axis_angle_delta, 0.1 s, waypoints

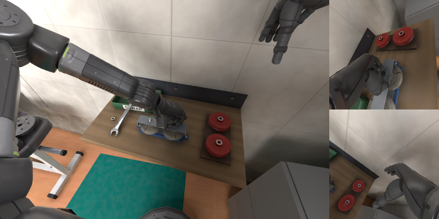R 473 -159 1264, 0 0 -100, 100 0 0, 96, tips 15 -12 123, 21 106 124, 4 106 125, -13 107 122, -28 104 102. L 428 56 941, 0 1 -100, -61 79 1, 5, tips 17 -33 106, 18 -60 108, 7 -45 63, -10 -42 56, -22 -42 51. Base. Head 14 46. Camera 81 -1 1415, 66 18 -73, 24 -97 -2

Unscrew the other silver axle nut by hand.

right position: 0.0 0.0 0.0; rotation: -0.15 0.98 0.13 0.2
left position: -0.1 -0.1 0.0; rotation: -0.01 0.03 1.00 4.1; gripper: 0.0; thumb: 0.1 -0.5 -0.2; index: 0.1 0.5 -0.4; middle: 0.0 0.0 0.0; ring: 0.0 0.0 0.1; little: 0.0 0.0 0.0
base: 0.0 0.0 0.0
